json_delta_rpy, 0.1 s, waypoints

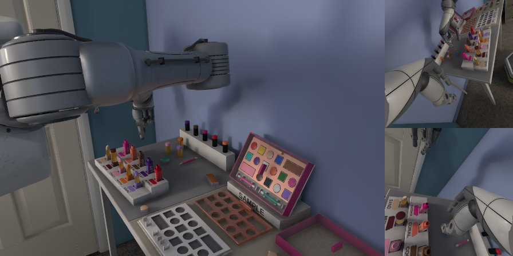R 569 233 130, -1 0 -100, 69 72 -1, 21, tips 14 25 134, 16 76 135, 7 47 80, -11 44 71. L 525 501 162, 0 0 -100, -56 83 0, 14, tips 15 -29 135, 17 -73 135, 7 -47 80, -11 -43 71. Camera -79 -683 614, 64 66 -39, 71 -71 -3

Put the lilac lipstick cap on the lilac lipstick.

{"right": {"position": {"x": 86.8, "y": -31.6, "z": -9.9}, "rotation": {"roll": -0.5, "pitch": -0.4, "yaw": -13.6}, "grip": 0.19, "thumb": {"thumb_x": 0.2, "thumb_y": 0.6, "thumb_z": 0.0}, "index": {"index_x": -0.2, "index_y": -1.0, "index_z": -0.1}, "middle": {"middle_x": 0.4, "middle_y": 0.2, "middle_z": 0.2}, "ring": {"ring_x": 0.0, "ring_y": 0.0, "ring_z": 0.1}}, "left": {"position": {"x": -0.5, "y": 0.3, "z": -0.5}, "grip": 0.15, "thumb": {"thumb_x": -0.2, "thumb_y": -0.1, "thumb_z": 0.0}, "index": {"index_x": -0.9, "index_y": -0.4, "index_z": -0.6}, "middle": {"middle_x": 0.4, "middle_y": -0.1, "middle_z": 0.2}, "ring": {"ring_x": 0.0, "ring_y": 0.0, "ring_z": 0.1}}}
